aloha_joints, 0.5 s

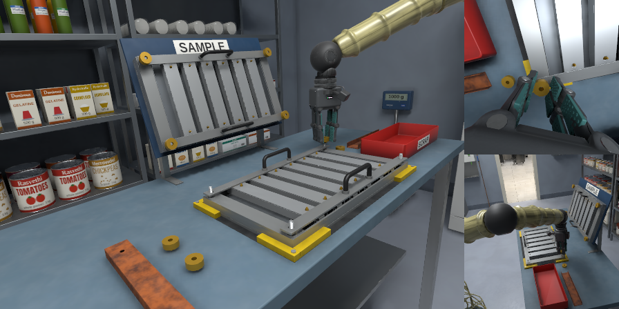R joints 126 51 38 98 -70 -66 -97, 763 -398 71, 1 0 -100, 77 64 1, 27. Torso joints 608. Base. Camera 577 499 295, 48 -83 -29, -87 -48 -8
[2.196, 0.883, 0.666, 1.707, -1.214, -1.146, -1.694, 0.24, 0.608, 0.000, 0.000, 0.000]

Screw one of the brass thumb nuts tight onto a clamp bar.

[2.179, 0.878, 0.658, 1.705, -1.221, -1.124, -1.692, 0.17, 0.608, 0.000, 0.000, 0.000]
